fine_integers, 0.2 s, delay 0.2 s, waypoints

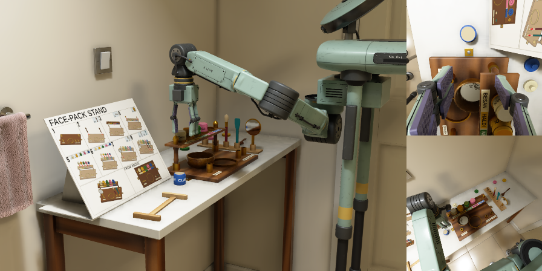R 615 288 972, 0 -1 -100, 100 -2 0, 58. Base. Camera -208 1742 1324, 45 -87 -22, -89 -46 0
61452,28820,97189,22378,21984,-76,5798,0,0,0

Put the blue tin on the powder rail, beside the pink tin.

60501,33056,94789,22403,22017,-21,5799,-11,18,-1
